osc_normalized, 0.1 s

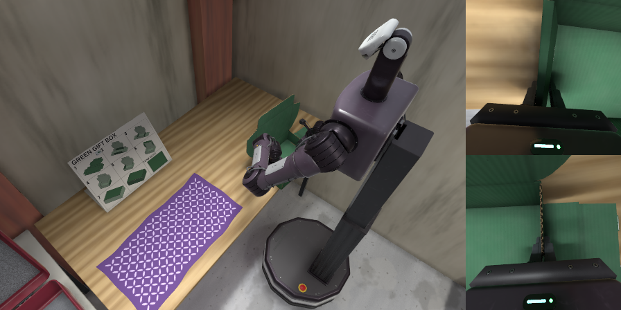R 339 -264 798, 41 -2 -91, -6 -100 0, 4. L 340 20 804, -1 -2 -100, -10 -100 2, 24. Base. Camera -83 854 2073, 40 -50 -77, -77 -64 1

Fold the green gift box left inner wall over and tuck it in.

[0.000, 0.000, 0.000, 0.000, 0.000, 0.000, 0.92, -0.002, 0.007, 0.003, 0.014, -0.005, 0.001, 0.75, 0.000, 0.000, 0.000]
